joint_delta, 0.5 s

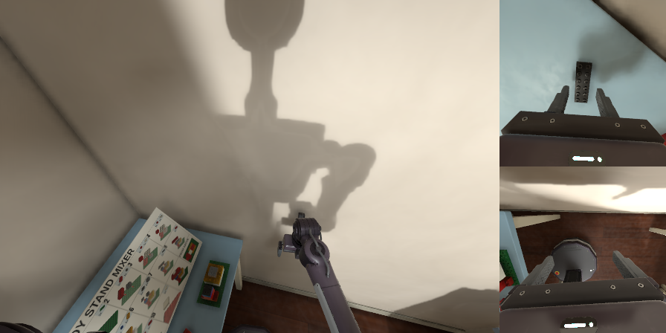R joints -4 1 -15 97 6 -94 9, 421 -139 147, 0 0 -100, 0 -100 0, 110. L joints -31 76 -84 62 26 13 26, -89 619 48, 0 0 -100, 93 36 0, 50. Torso joints 914. Base. Camera 135 12 872, 73 7 -68, 10 -99 0

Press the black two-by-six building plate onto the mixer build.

R500500500501500500500500 L510449509434490518501500 B500500500
